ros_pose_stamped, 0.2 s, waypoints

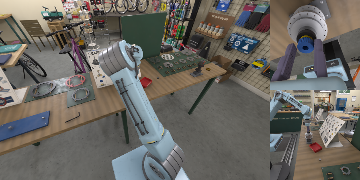R 576 -100 146, 0 0 -100, -25 -97 0, 36. Camera 14 151 641, 65 -29 -71, -41 -91 0
pose: {position: {x: 0.5757, y: -0.1000, z: 0.1464}, orientation: {x: -0.992, y: 0.126, z: 0.000, w: 0.001}}
gripper: {position: 0.0357}

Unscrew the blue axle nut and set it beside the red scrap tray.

pose: {position: {x: 0.5682, y: -0.0957, z: 0.1467}, orientation: {x: -0.926, y: 0.377, z: -0.002, w: 0.002}}
